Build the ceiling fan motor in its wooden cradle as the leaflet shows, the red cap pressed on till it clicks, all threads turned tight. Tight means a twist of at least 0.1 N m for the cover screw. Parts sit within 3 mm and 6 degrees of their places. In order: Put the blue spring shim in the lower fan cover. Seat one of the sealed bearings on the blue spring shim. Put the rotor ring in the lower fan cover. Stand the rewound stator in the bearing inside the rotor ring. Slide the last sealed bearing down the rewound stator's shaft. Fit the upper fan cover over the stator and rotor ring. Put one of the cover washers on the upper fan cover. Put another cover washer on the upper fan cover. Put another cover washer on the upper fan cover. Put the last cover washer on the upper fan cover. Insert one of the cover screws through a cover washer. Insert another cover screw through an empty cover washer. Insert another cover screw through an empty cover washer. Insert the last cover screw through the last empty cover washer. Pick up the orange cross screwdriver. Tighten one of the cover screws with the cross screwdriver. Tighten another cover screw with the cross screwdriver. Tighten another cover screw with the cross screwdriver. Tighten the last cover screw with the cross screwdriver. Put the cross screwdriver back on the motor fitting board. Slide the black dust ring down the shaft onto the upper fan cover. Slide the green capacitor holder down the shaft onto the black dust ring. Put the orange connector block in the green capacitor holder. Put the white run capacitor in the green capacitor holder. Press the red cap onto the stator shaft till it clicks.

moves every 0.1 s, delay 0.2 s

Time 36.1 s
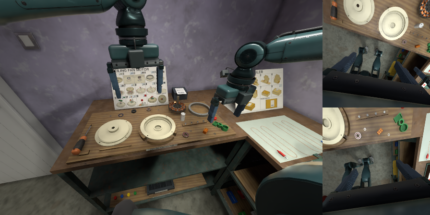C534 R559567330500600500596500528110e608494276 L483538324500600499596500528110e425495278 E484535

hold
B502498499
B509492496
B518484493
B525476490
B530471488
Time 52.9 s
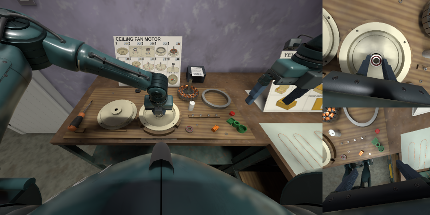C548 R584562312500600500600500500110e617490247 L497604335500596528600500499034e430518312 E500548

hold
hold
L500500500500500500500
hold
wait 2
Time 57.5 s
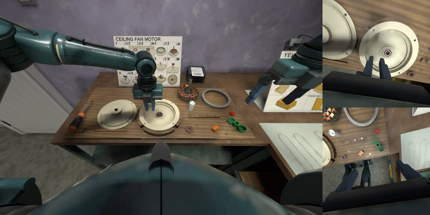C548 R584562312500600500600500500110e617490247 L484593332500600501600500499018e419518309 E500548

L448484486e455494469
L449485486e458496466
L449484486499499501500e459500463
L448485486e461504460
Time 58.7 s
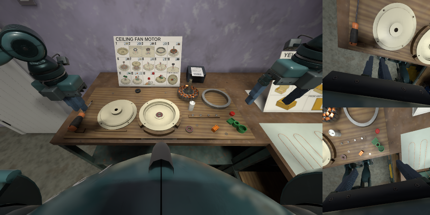C548 R584562312500600500600500500110e617490247 L425574316500600500600500500018e371521265 E500548

L500500500
hold
hold
R502500500
R505499501501501500500
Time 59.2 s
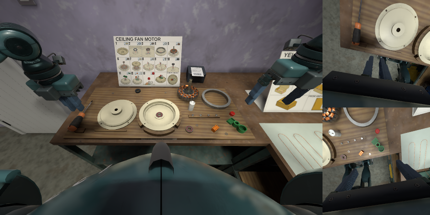C548 R584562312500600500600500500110e617490247 L424574316500600500600500500018e370522263 E500548

R510497502502503501500
R515496503503505502500
R521496504504506503500
R525496505504507503500e514519486
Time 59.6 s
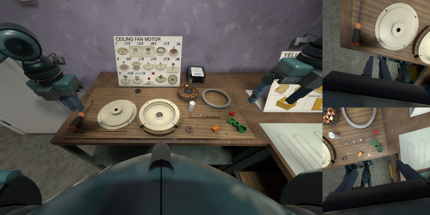C548 R587561312499600502600501497110e618491245 L424574316500600500600500500018e370522263 E500548

R528497504504508503500e515523486
R530500503504508504500e515526485
R531503503504508505500e515530487
R531507504504508506500e516536489
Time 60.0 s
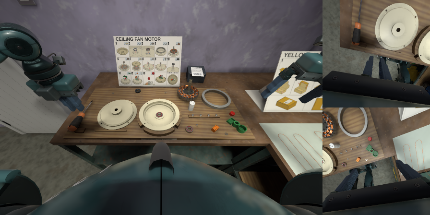C548 R598560314494599508599507486110e624499239 L424574316500600500600500500018e370522263 E500548

R529512504503508506500e514538494
R525517506501507507500e512540500
R520520509500505507500e511545506
R514523512500503507500e508544512
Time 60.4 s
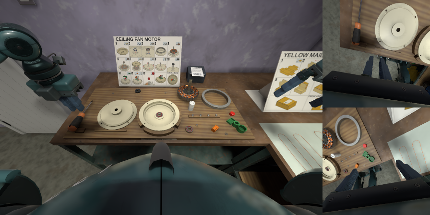C548 R611564316486598514595517476110e630514234 L424574316500600500600500500018e370522263 E500548

R506525516499501506500e505542518
R499525519498499505500e502541525
R493523523497498503500e498535531 Le500498499
R487520526497496502500e494530537
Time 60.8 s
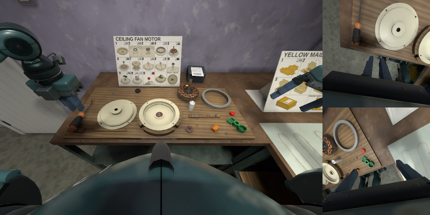C548 R615574322476596514592527472110e634532239 L424574316500600500600500500018e370522263 E500548

R481515531497494500500e491523542
R477511531497492498500e488516543
R477505529497492496500e486509541
R476500529498492495500e484504541
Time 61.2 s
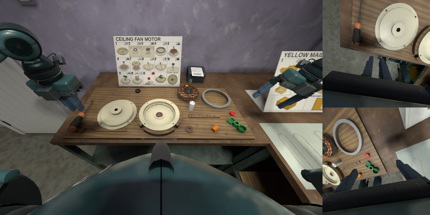C548 R609582334474596508594527478110e631545254 L424574316500600500600500500018e370522263 E500548

R477495528499492494500e483498539
R479492525499493492500e483494534
R481489522499494491500e483490531
R483488520499494492500e483489528
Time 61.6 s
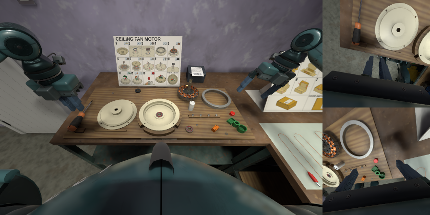C548 R599581346481598501598519489110e625548272 L424574316500600500600500500018e370522263 E500548

R485487517500495492500e485487523
R488487514500496493500
R491488511501497494500
R494491508501498495500
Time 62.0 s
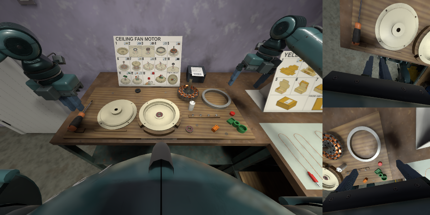C548 R592576354494600499600506497110e617543284 L424574316500600500600500500018e370522263 E500548

R497495504500499497500
R498498502
hold
R500500500
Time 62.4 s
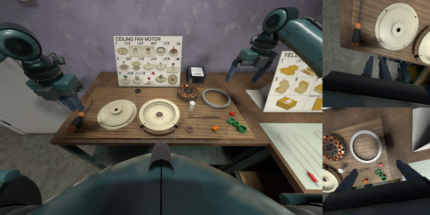C548 R590572357500600500600500500110e614540289 L424574316500600500600500500018e370521263 E500548

hold
R500500500500500500460
R502508502500500500460
R506521506500500500460
R510535511500500500460e499508501
R512544515501500500460
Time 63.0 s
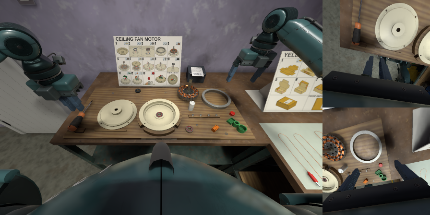C548 R590573358500600500600500500096e613540290 L424574316500600500600500500018e370521263 E500548

R513545516501500500460
R512542514500500500463
R509532510
R506522507
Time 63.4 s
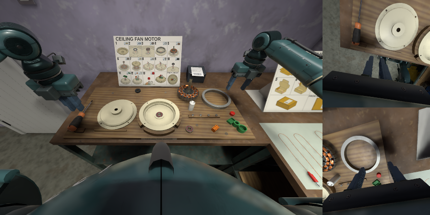C548 R595590363500600500600500500060e612545290 L424574316500600500600500500018e370521263 E500548

R504511504501500499500
R501504502
hold
R500500500
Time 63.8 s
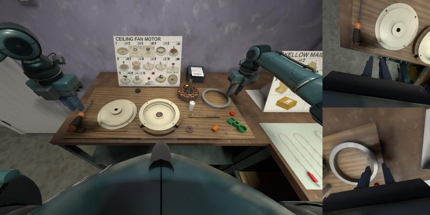C548 R598601366500600500600500500032e610549292 L424574316500600500600500500018e370521263 E500548

hold
hold
R499502500
R499511501
R498520503500500501500
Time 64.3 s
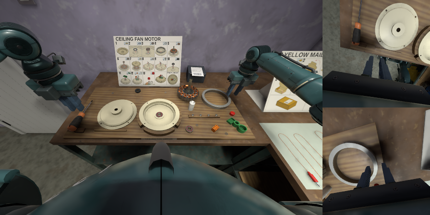C548 R598601367500600500600500500032e610549292 L424574316500600500600500500018e370521263 E500548

R499521502
R500516501
R500509500
hold
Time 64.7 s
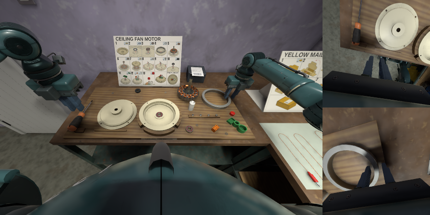C548 R597608367500600500600500500032e608552293 L424574316500600500600500500018e370521263 E500548

hold
hold
R501500500500500500468
hold
hold
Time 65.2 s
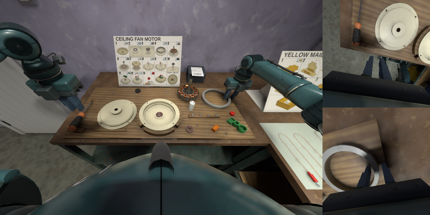C548 R597610367500600500600500500032e608553293 L424574316500600500600500500018e370521263 E500548

hold
hold
L500500500
hold
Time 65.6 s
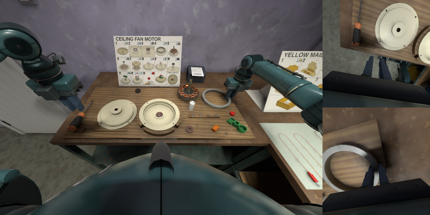C548 R597610367500600500600500500014e608553293 L424574316500600500600500500018e370521263 E500548

hold
R500486500
R499472499
R488458497e505482499
R478452492
R469453489
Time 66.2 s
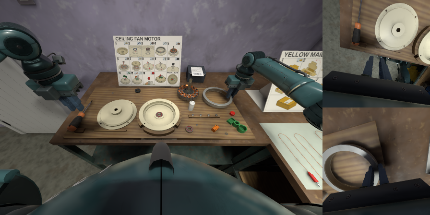C548 R597605367501600500600499500014e608551292 L424574316500600500600500500018e370521263 E500548

R464459486
R462462485
R460464485
R456473484e494488507
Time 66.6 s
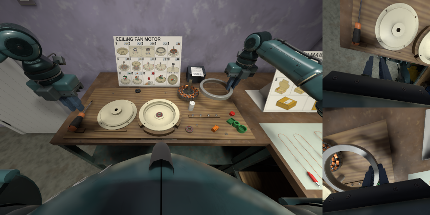C548 R585587363501600501600499500014e610545292 L424574316500600500600500500018e370522263 E500548

R453485482e493488508
R451498481499500501500e492496507
R450506481e489503509
R451513482e487507510
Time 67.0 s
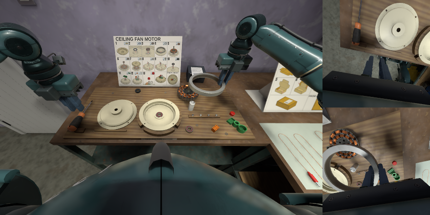C548 R567576356501600501600499500014e608540295 L424574316500600500600500500018e370521263 E500548

R452517482
R452518482
R452518482
R453517482
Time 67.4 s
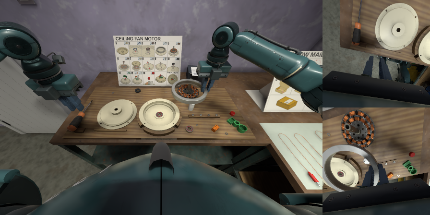C548 R546581347501600500600499499014e602542300 L424574316500600500600500500018e370521263 E500548

R453517482
R458516484
R466514486
R478513491
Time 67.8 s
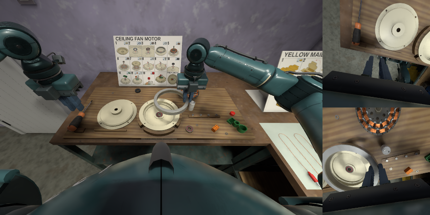C548 R526590340501600500600499499014e591548306 L424574316500600500600500500018e370521263 E500548

R490512496
R497506499
R499501500
R499498500500500502500
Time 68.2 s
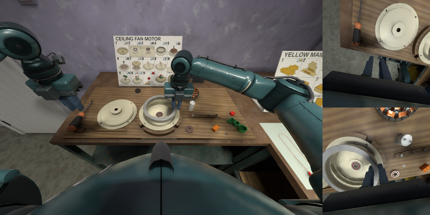C548 R516596335501600500600499500014e585552308 L424574316500600500600500500018e370521263 E500548

hold
R500498500500500502500
hold
R500498500500500502500
hold
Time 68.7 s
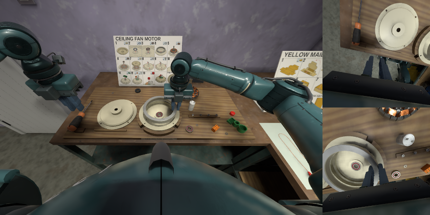C548 R516597335500600500600500500014e585552308 L424574316500600500600500500018e370521263 E500548

R499499500
R498505499500500502500
R496511498
R497511498501500502500e500503499
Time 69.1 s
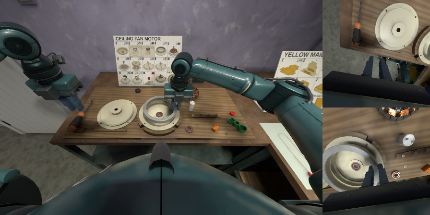C548 R516597336500600500600500500014e585552308 L424574316500600500600500500018e370521263 E500548

R498508499
R500503500500500502500
hold
hold
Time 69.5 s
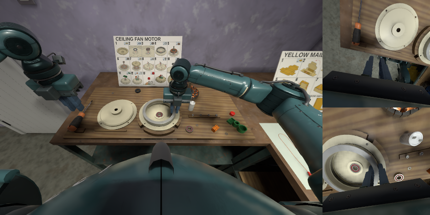C548 R515602335499600501600501500014e585554307 L424574316500600500600500500018e370521263 E500548

hold
hold
R500500500500500500522
hold
hold
